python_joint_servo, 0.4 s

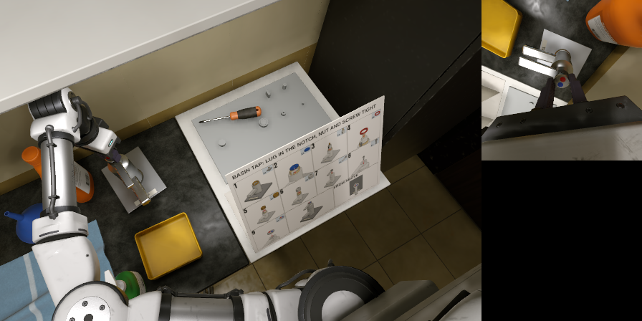R joints -68 105 91 81 -106 -91 -146, 762 253 186, -1 -3 -100, 74 68 -2, 28. Torso joints 681. Base. Camera 339 104 871, 34 -17 -92, -48 -88 -1
arm.servo_j([-1.180, 1.828, 1.590, 1.413, -1.855, -1.595, -2.548])
arm.gripper.move(0.028)
torso.move(0.681)
base.move(0.000, 0.000, 0.000)

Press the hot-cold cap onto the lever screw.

arm.servo_j([-1.179, 1.825, 1.592, 1.419, -1.849, -1.590, -2.550])
arm.gripper.move(0.000)
